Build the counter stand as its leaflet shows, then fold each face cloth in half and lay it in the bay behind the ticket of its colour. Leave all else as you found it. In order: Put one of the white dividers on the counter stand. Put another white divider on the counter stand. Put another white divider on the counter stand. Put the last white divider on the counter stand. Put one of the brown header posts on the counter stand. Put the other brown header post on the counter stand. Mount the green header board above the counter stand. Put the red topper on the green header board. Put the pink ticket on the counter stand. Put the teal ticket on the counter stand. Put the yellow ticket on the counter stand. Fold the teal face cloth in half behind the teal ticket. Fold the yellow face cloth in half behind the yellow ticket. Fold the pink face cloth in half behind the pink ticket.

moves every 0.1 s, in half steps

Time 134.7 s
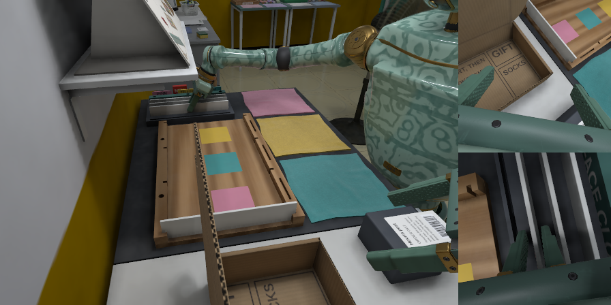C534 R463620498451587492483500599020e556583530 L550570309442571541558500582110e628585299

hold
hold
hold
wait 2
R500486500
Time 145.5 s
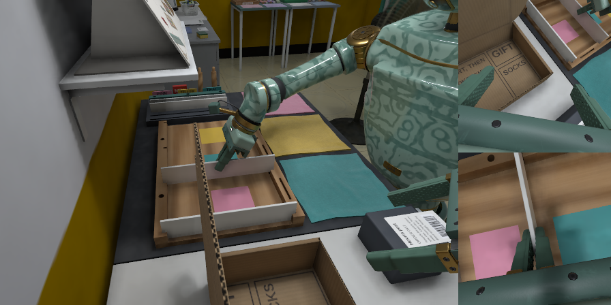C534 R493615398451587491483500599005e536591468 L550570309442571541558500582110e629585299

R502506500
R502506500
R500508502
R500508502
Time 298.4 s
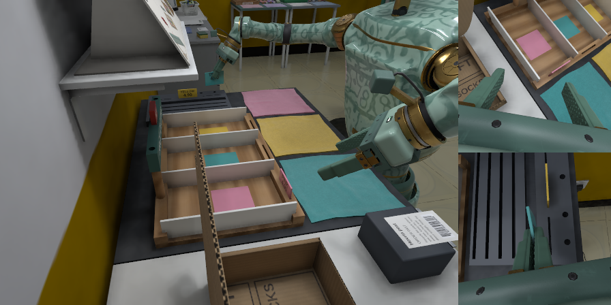C534 R485601533446582480465500594003e568572590 L545572348442571540557500582083e642565332

R521488469500474500500
R522488465500474500500
R522490463500474500500
R522492463500474500500
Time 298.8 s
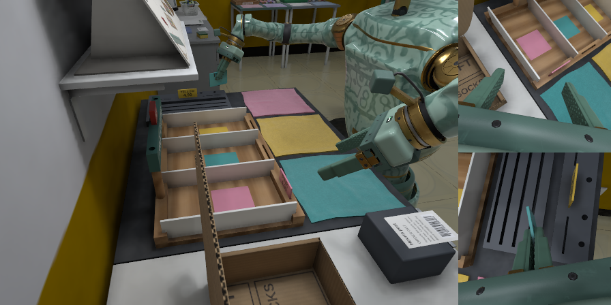C534 R490599525451582470447500585003e568572590 L545572348442571540557500582083e642565332

R523494459500476500500
R523496457500476500500
R523498453498474500500
R524498451498474500500
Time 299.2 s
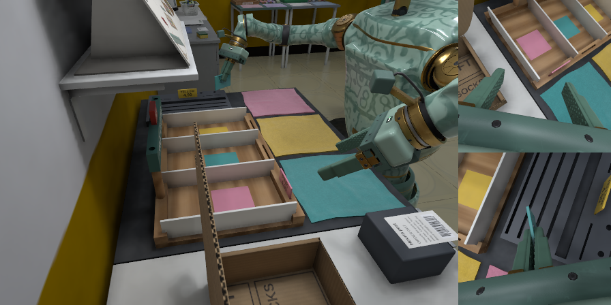C534 R495598515458582461432500573003e565574588 L545572348442571540557500582083e642565332

R527498445500474500500
R528500439500474500500
R528500436500474498500
R529498432500474500500
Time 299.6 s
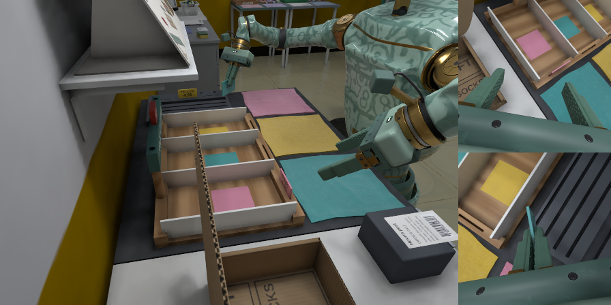C534 R501598501467582453419500558003e560576583 L545572348442571540557500582083e642565332

R529498428500474500500
R530500426498474500500
R530498422498474500500
R533500420500476500500
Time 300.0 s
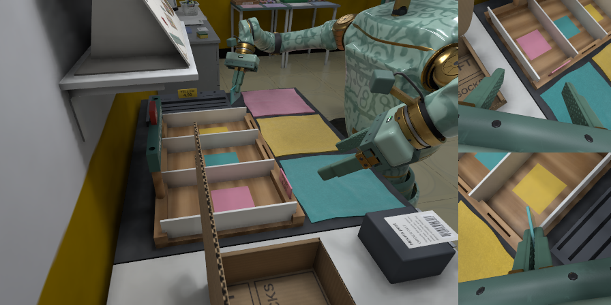C534 R507598484477582448409500541003e553579574 L545572348442571540557500582083e642565332

R533500418500476500500
R533500418500474500500
R531498418500474500500
R531498418498474500500
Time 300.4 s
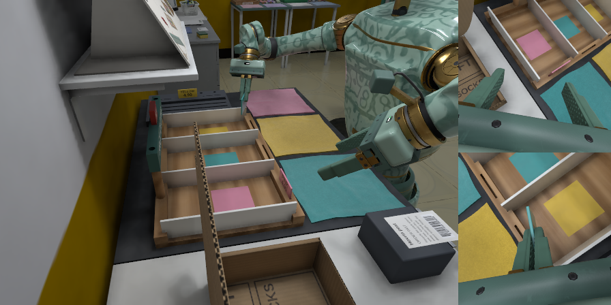C534 R514598465488582444402500522003e545581560 L545572348442571540557500582083e642565332

R533498418498474500500
R533500420500476500500
R530500422500476502500
R530500422498474500500e487510425
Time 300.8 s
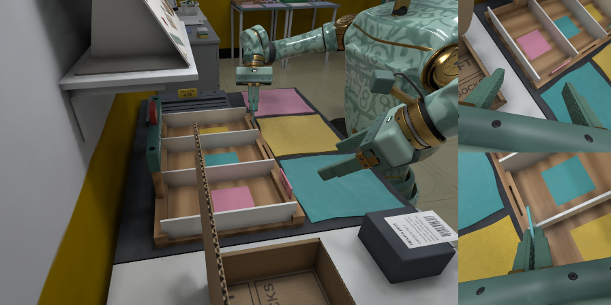C534 R520599447499582443400500502003e540581545 L545572348442571540557500582083e642565332

R530500426498474500500
R527502427500476502500
R527506427500480502500
R525514431498486500500
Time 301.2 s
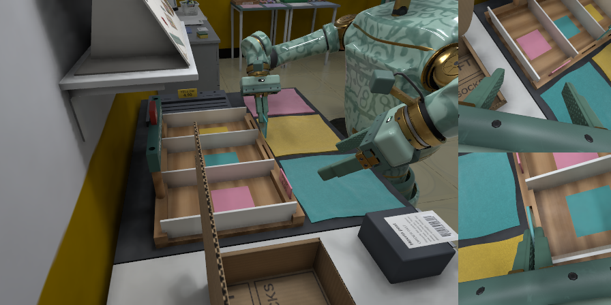C534 R526600430509582444401501485003e538582528 L545572348442571540557500582083e642565332

R519530444498494500500
R514544460
R507544479
R501536496
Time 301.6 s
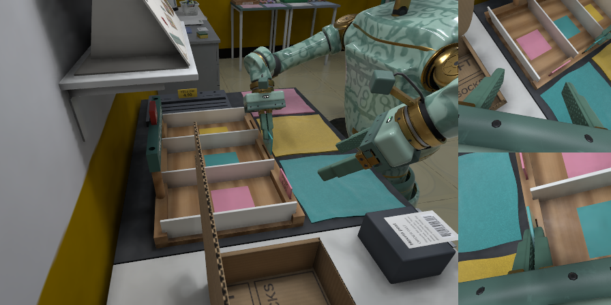C534 R529609423510582443401501483003e540587520 L545572348442571540557500582083e642565332

R500520502
hold
hold
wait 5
R500500502
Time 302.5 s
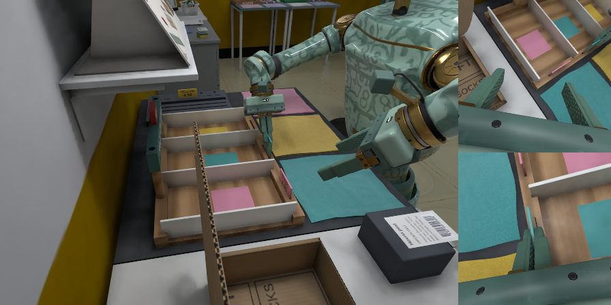C534 R529611423510582443401501484003e541589520 L545572348442571540557500582083e642565332

R500502502
R500504502
hold
R502502500
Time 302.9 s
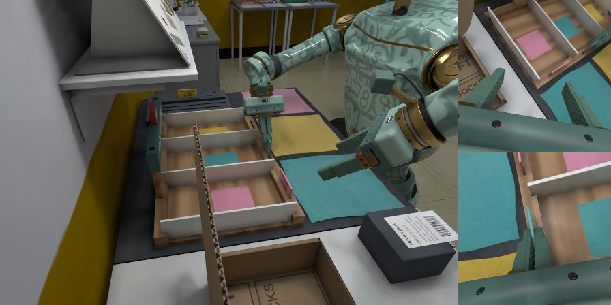C534 R528612423510582443401501484003e541589521 L545572348442571540557500582083e642565332

R502502500
R502502500
R500502500
R500502500
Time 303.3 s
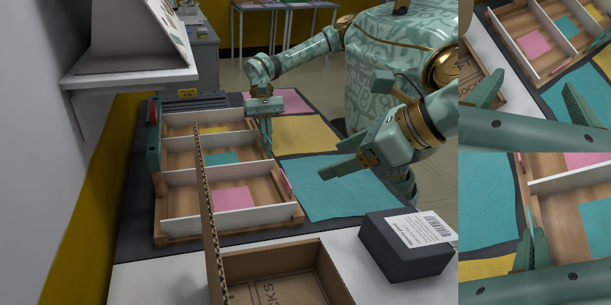C534 R528612423510582443401501484003e541589521 L545572348442571540557500582083e642565332

R502502500
R502504500
R502504502
R500504502
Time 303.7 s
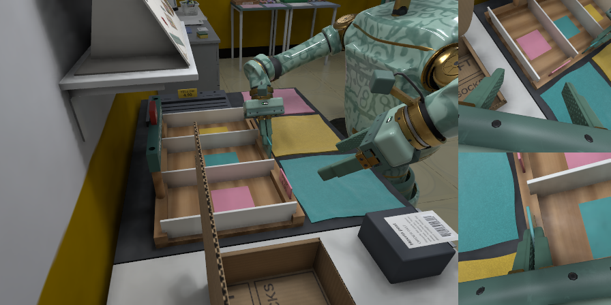C534 R529613423510582443401501484003e542590521 L545572348442571540557500582083e642565332

R500504500
R502506500
R502506500
R500504500
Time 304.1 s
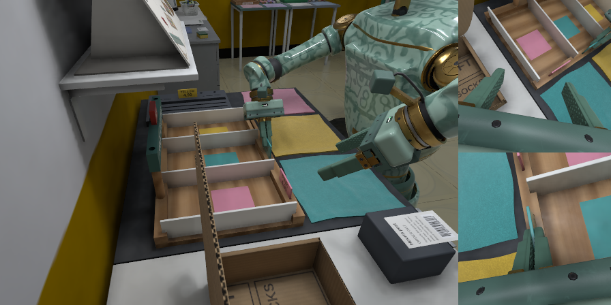C534 R528615423510582443401501484003e542591521 L545572348442571540557500582083e642565332

R500504500
hold
R502502500
R502502502
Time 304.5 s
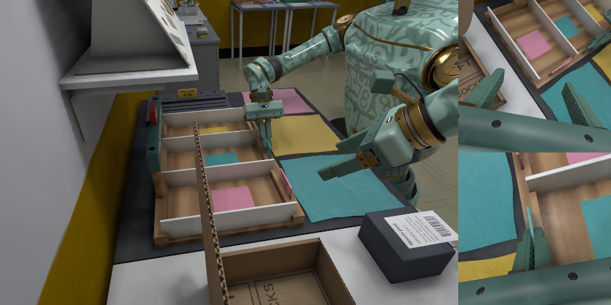C534 R528616423510582443401501484003e542591521 L545572348442571540557500582083e642565332

R502502502
R500502500
R500502500
R502502500
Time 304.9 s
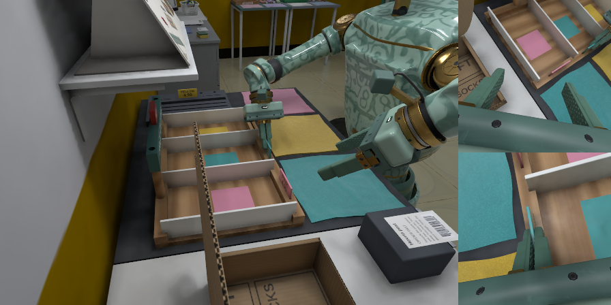C534 R528617423510582443401501484003e542592521 L545572348442571540557500582083e642565332

R502502500
R500502500
R500502500
hold
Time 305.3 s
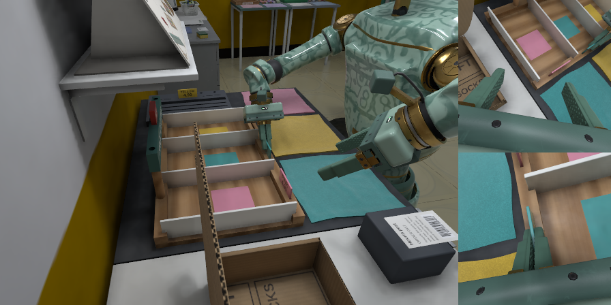C534 R528617423510582443401501484003e543592521 L545572348442571540557500582083e642565332

R502502502
hold
R500502500
R500504500
hold
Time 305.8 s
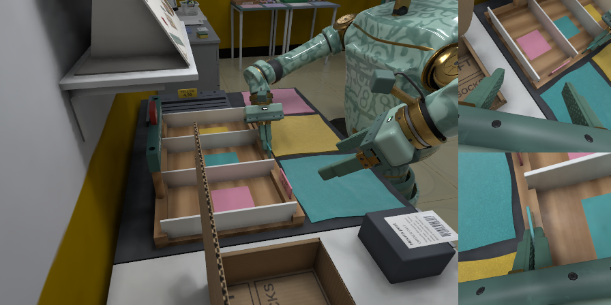C534 R528618423510582443401501484003e543593521 L545572348442571540557500582083e642565332

R500506500
R500508500
R500500500
hold
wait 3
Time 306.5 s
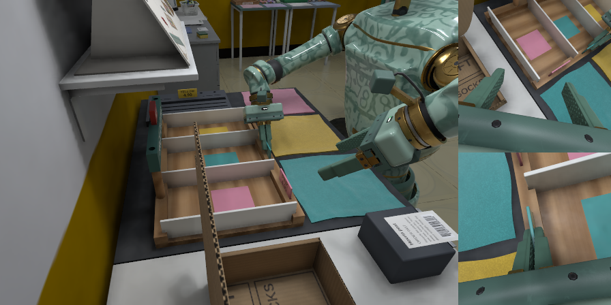C534 R528618423510582443401501484003e543592521 L545572348442571540557500582083e642565332

hold
R502500500500500500516
hold
hold
hold
